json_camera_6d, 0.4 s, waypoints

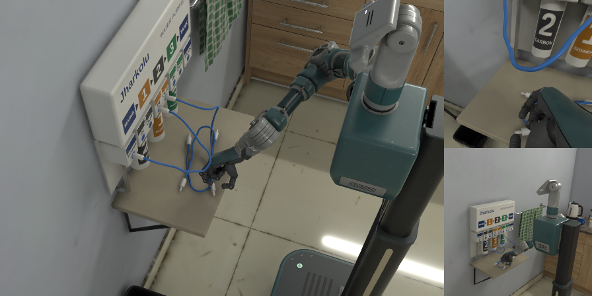R -15 117 1650, -13 90 40, -95 -23 20, 14, tips 17 27 107, 17 68 108, 6 44 74, -10 40 67, -21 39 60. Camera 1436, 1 -60 -80
{"arm": {"position": [-0.015, 0.117, 1.650], "rotation": [-0.274, 0.359, -0.892, -0.952, -0.230, 0.201], "gripper": 0.014, "thumb": [0.017, 0.027, 0.107], "index": [0.017, 0.068, 0.108], "middle": [0.006, 0.044, 0.074], "ring": [-0.010, 0.040, 0.067], "little": [-0.021, 0.039, 0.060]}}

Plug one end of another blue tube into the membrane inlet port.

{"arm": {"position": [-0.092, 0.107, 1.683], "rotation": [-0.277, 0.388, -0.879, -0.949, -0.254, 0.187], "gripper": 0.014, "thumb": [0.017, 0.027, 0.107], "index": [0.017, 0.067, 0.108], "middle": [0.006, 0.044, 0.075], "ring": [-0.010, 0.040, 0.067], "little": [-0.021, 0.039, 0.060]}}
